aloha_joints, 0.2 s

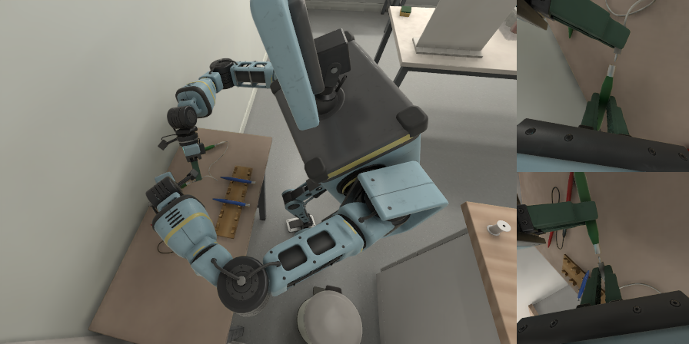R joints 104 43 -73 107 97 -66 -132, 501 -78 65, 2 59 -81, 21 -79 -57, 8. L joints 120 19 -93 83 98 -52 76, 587 -48 60, 15 -56 -82, -21 79 -58, 14. Torso joints 358. Base. Camera 367 399 750, -10 -54 -84, -97 23 -4
[2.087, 0.332, -1.631, 1.455, 1.704, -0.900, 1.327, 0.13, 1.818, 0.745, -1.281, 1.872, 1.685, -1.154, -2.305, 0.07, 0.358, 0.000, 0.000, 0.000]

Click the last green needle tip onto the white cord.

[2.087, 0.333, -1.633, 1.461, 1.699, -0.897, 1.332, 0.00, 1.820, 0.744, -1.279, 1.869, 1.687, -1.156, -2.307, 0.00, 0.358, 0.000, 0.000, 0.000]
